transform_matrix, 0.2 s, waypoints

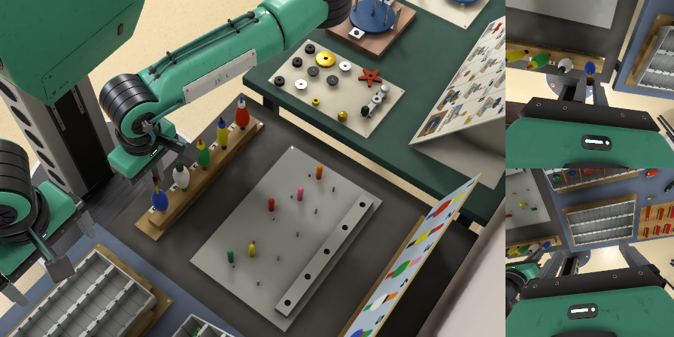R 452 -344 1063, 0 0 -100, 0 -100 0, 110. L 385 -115 904, 0 0 -100, 0 -100 0, 13. Base. Camera 858 -423 1797, -33 41 -85, 79 61 -2
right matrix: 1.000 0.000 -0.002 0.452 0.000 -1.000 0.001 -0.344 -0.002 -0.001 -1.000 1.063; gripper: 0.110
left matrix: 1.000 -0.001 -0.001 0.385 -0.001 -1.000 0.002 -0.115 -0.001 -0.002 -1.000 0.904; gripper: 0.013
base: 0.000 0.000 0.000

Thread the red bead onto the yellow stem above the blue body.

right matrix: 1.000 0.000 -0.001 0.452 0.000 -1.000 -0.001 -0.344 -0.001 0.001 -1.000 1.063
left matrix: 1.000 0.000 -0.001 0.385 0.000 -1.000 0.002 -0.115 -0.001 -0.002 -1.000 0.895; gripper: 0.000
